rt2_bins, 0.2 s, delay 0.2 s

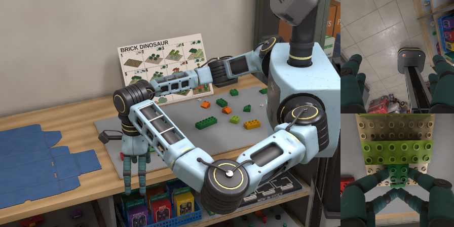R 522 -305 54, -4 -3 -100, -94 -34 5, 24, tips 18 -19 129, 19 22 131, -19 5 126, -19 -4 125. L 488 230 297, 0 0 -100, 0 -100 0, 112, tips 19 66 131, 19 -66 131, -19 -66 131, -19 66 131. Base. Camera 322 1175 1012, 7 -87 -49, -100 -6 -4

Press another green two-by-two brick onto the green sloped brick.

0 129 128 130 128 128 128 184 127 124 128 128 133 128 128 131 128 128 123 128 129 127 128 128 128 128 0 128 128 128 128 128 128 128 128 128 128 128 128 128 128 128
